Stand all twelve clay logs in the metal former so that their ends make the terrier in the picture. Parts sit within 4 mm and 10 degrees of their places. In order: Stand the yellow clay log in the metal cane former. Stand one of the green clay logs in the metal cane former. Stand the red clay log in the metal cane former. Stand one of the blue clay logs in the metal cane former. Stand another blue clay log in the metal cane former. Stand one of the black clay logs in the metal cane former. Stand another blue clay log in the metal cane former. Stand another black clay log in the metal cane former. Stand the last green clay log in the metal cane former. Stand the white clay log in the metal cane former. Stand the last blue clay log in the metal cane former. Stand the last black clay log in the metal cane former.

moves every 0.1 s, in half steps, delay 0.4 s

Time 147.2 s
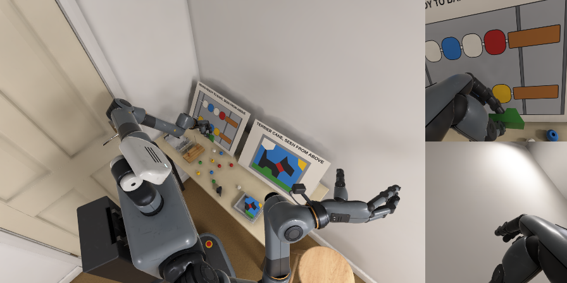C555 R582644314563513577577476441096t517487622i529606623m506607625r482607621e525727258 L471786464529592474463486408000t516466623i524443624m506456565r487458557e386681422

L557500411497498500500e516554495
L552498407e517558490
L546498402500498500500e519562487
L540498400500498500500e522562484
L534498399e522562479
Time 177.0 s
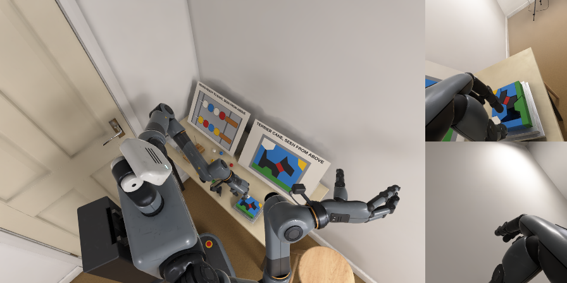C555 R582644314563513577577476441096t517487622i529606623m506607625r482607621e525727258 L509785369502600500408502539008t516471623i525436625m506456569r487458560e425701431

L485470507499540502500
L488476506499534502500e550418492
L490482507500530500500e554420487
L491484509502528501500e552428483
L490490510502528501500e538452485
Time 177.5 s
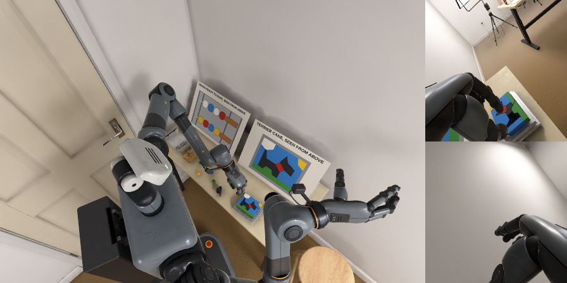C555 R582644314563513577577476441096t517487622i529606623m506607625r482607621e525727258 L505772372501600500433501574008t517471623i525437625m506456574r487460566e431675435

L488494506502532501500e516486495
L486494505500536503500
L484496508500542503500
L483498510499550502500
L482500512499558502500
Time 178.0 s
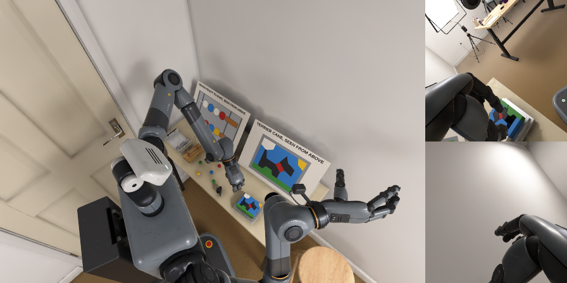C555 R582644314563513577577476441096t517487622i529606623m506607625r482607621e526727258 L502768374502600500455501589009t517472623i525437625m506456574r487460567e442657433

L479500515500566500500
L477502515500574500500e536510494
L474504516502578501500
L473512517502580501500
L473526517502580501500
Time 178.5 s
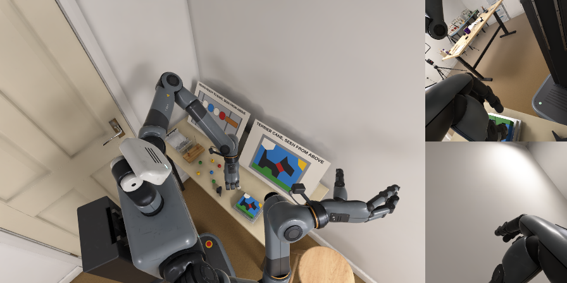C555 R582644314563513577577476441096t517487622i529606623m506607625r482607621e525727258 L497767376500600499500501600009t517472623i525437625m506456574r487460567e442661434

L473548517502580501500e555528485
L473564517500580500500e561534480
L473570517500580500500e561540477
L474572516503578500500e555540475
L476570512501566498500e545544476
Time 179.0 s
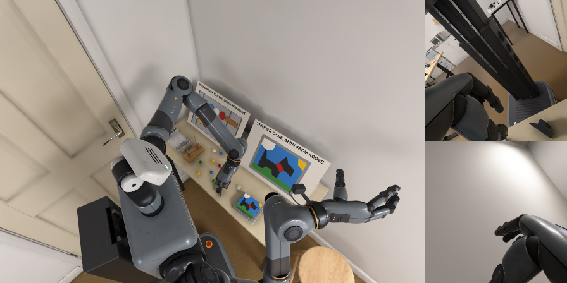C555 R582644314563513577577476441096t517487622i529606623m506607625r482607621e525727258 L490771380500600499567500575009t517472623i525437625m506456574r487460567e451665432

L480566510501550498500e535538479
L488550506501532498500
L495532504501514498500
L497516500
hold
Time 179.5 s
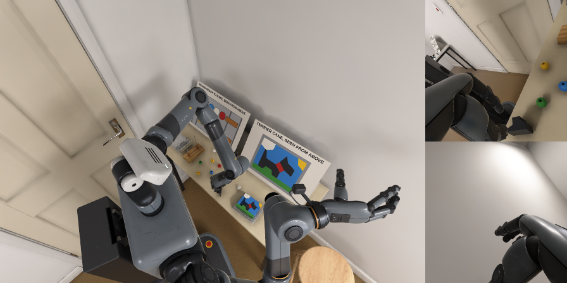C555 R582644314563513577577476441096t517487622i529606623m506607625r482607621e525727258 L483790384499600499599501516009t517472623i525437625m506456574r487460567e466676426

hold
L500500500t500502500i500498500
Lt500507500i501492500
Lt500509500i501491500
hold
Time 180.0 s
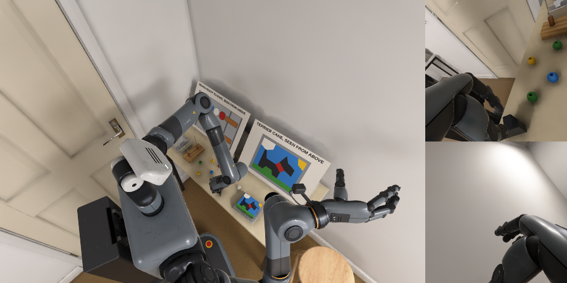C555 R582644314563513577577476441096t517487622i529606623m506607625r482607621e525727258 L482796385500600500600500506009t517472623i525437625m506456574r487460567e469681424

hold
L500500500500502500500
Li500499500
hold
hold
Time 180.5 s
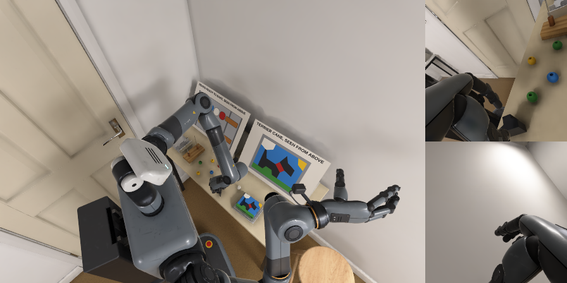C555 R582644314563513577577476441096t517487622i529606623m506607625r482607621e525727258 L482796385500600500600500506021t517480623i526428625m506456574r487460567e469681424

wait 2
L500510500500498500500
L502522501
L500526500
L500522500
L500514500
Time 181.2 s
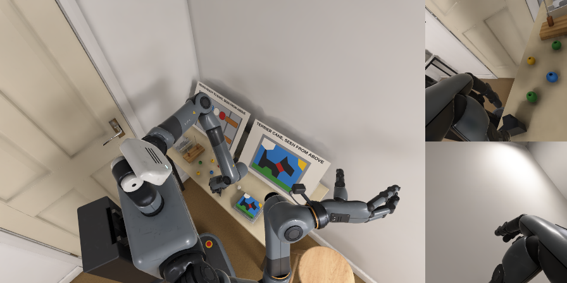C555 R582644314563513577577476441096t517487622i529606623m506607625r482607621e525727258 L482796385500600500600500505023t517481623i526427625m506456574r487460567e470681424

L500508500
L500504500
hold
hold
Lt500498500i500503500
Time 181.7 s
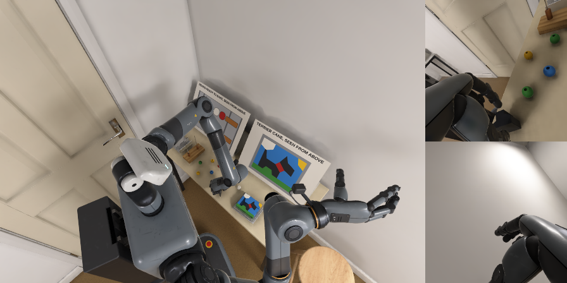C555 R582644314563513577577476441096t517487622i529606623m506607625r482607621e525727258 L482801385500600500600500506023t517481623i526427625m506456574r487460567e470685423

Lt500495500i499506500
hold
Lt500496500i499506500
Lt500496500i499506500
Li499506500
Lt500496500i499506500
Lt501499500i500503499
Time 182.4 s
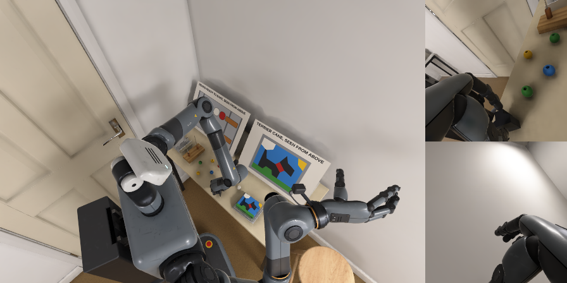C555 R582644314563513577577476441096t517487622i529606623m506607625r482607621e525727258 L482802385500600500600500506016t517477623i525432625m506456574r487460567e471686423

Lt501494499i500507498m500500499r500500498
Lt501489498i499511496m500500497r500500497
Lt501488497i499511496
L498490499t502486497i499513496m500500497r500500497
L498478499500498500500m500500497r500500497
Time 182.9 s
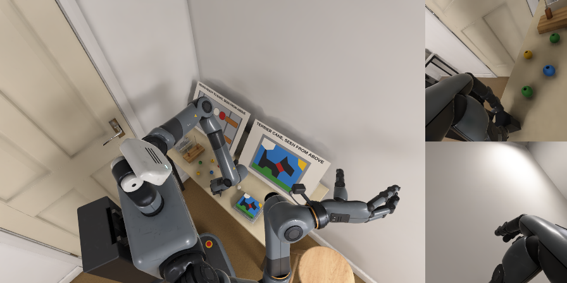C555 R582644314563513577577476441096t517487622i529606623m506607625r482607621e525727258 L482802385500600500600500506012t517475624i525437626m506456574r487460567e471685423

L504460498500492500500m500500497
L508446496500482500500m500500497r500500497
L516440492502464501500e481460516
L521444488502448501500m500500497r500500497e475464517
L527458483500436500500e470476518
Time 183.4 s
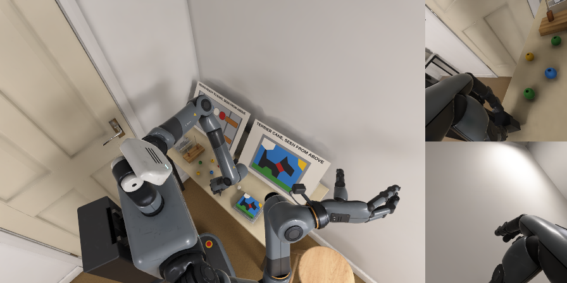C555 R582644314563513577577476441096t517487622i529606623m506607625r482607621e525727258 L482799385500600500600500507010t516473624i525438625m506456570r487460562e470684423

L530470482499428502500e470482518
L531474481499424502500m500499498r500499498
L534472480500422500500
L531472481500424500500
L530472482500424500500m500500499r500498499e463480513
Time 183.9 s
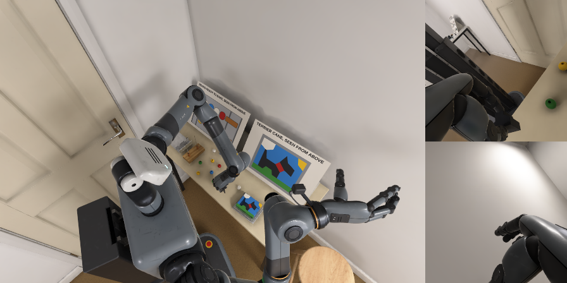C555 R582644314563513577577476441096t517487622i529606623m506607625r482607621e525727258 L488785382500600500587500549010t516473624i525438625m506456566r487460558e464675428

L530474479500424500500e469474509
L530476479500424500500e470474508
L528482481500430500500e470478508
L526488484500436500500e483478503
L523496485500442500500e500474497
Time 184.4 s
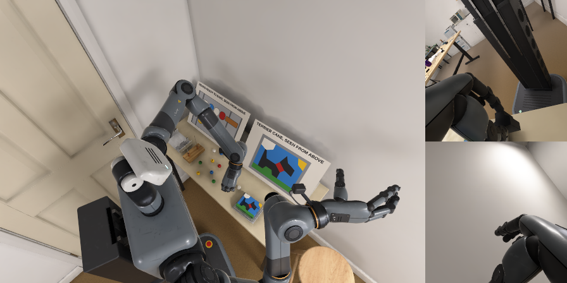C555 R582644314563513577577476441096t517487622i529606623m506607625r482607621e526727258 L496777377500600501533500595010t516473624i525438625m506455564r486458556e454671432

L521500485501448498500
L515504489500460497500
L511506491498472499500e511492495
L509508491500476500500e487520508
L507508490498474499500
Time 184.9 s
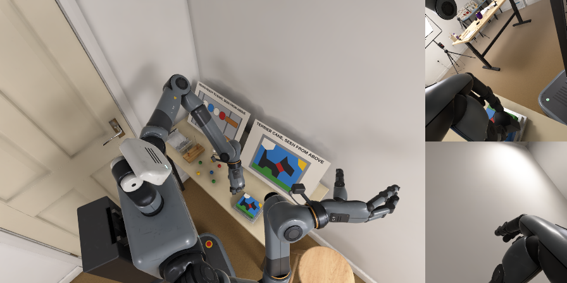C555 R582644314563513577577476441096t517487622i529606623m506607625r482607621e525727258 L504774372499600501472499596010t516473624i525438625m506455564r486457556e449664432

L510510490498470499500
L512518494501464498500
L517524493501456498500
L521530491501452498500
L523534489501450498500
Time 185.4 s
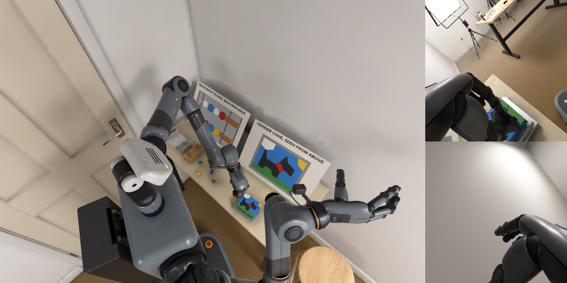C555 R582644314563513577577476441096t517487622i529606623m506607625r482607621e525727258 L507776369499600500447500585010t516473624i525438625m506455564r486457556e448666433

L520534490501452498500
L517534493501456498500
L511528495502470497500t504487497
L504518498501486498500
L503510500
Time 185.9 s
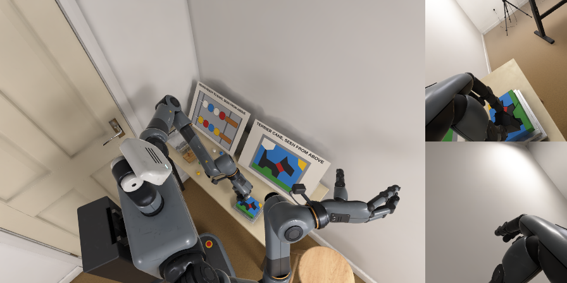C555 R582644314563513577577476441096t517487622i529606623m506607625r482607621e525727258 L512783367499600500417499556010t516473624i525438625m506455564r486457556e434692433

hold
L500500500501500498500
hold
hold
hold
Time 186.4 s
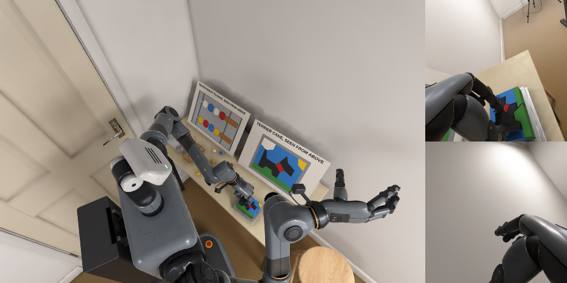C555 R582644314563513577577476441096t517487622i529606623m506607625r482607621e525727258 L514788365499600500408499540010t517473624i525438625m506455564r486457556e430704429

L497500500497500490500
L493498503496500482500
L489498505495500479500
L492498504494500478500
L493500503495500476500
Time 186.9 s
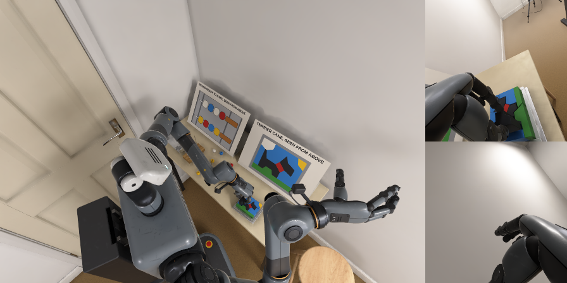C555 R582644314563513577577476441096t517487622i529606623m506607625r482607621e525727258 L514788365501600500408501540010t517473624i525438625m506455564r486457556e429705429

L493500503495502476500
L494504501
L500510500499500494500
L504510498
L498508499
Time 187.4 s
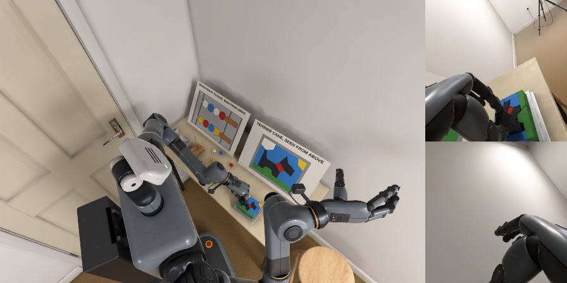C555 R582644314563513577577476441096t517487622i529606623m506607625r482607621e525727258 L513788366521598495411521540010t517474624i525438625m506455564r486457556e415710425

L494504498
L498504496501500508500
L505504494504500515500
L510506497507500517500e564474527
L510508497507500517500
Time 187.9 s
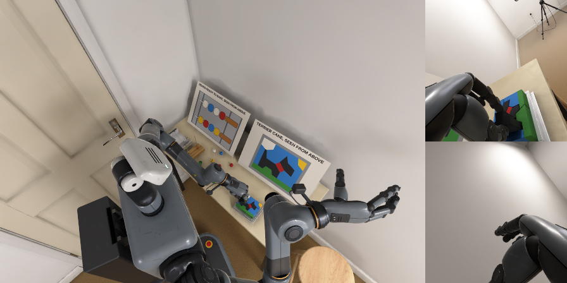C555 R582644314563513577577476441096t517487622i529606623m506607625r482607621e525727258 L512790366525597494412525541010t517474624i525438625m506455564r486457556e410714421

L510508497507500517500
L507508497505500516500
L507508497504500515500
L506508499505500514500
L503506500504500508500
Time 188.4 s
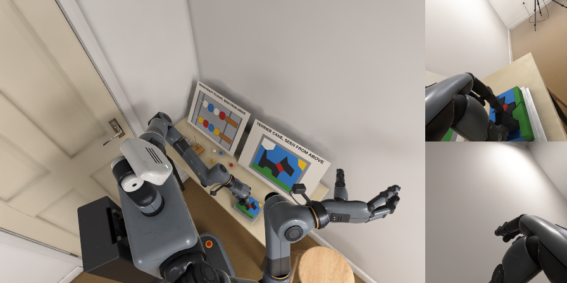C555 R582644314563513577577476441096t517487622i529606623m506607625r482607621e525727258 L514792365512599499410512541010t517474624i525438625m506455564r486457556e421710426

L501504498
L498506499
L500508500
L500510500
hold
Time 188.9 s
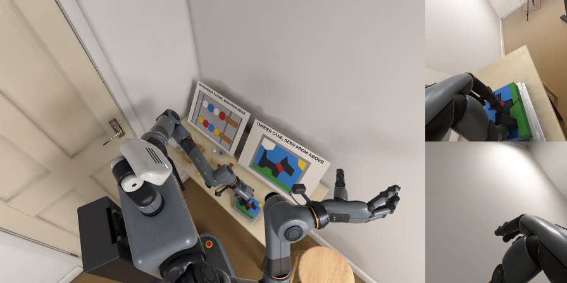C555 R582644314563513577577476441096t517487622i529606623m506607625r482607621e525727258 L515794365501600503409500541010t517474624i525438625m506455564r486457556e431708428

hold
hold
Lt502488497i499512496
Lt501494499i500506498
Lt500501500i500499500
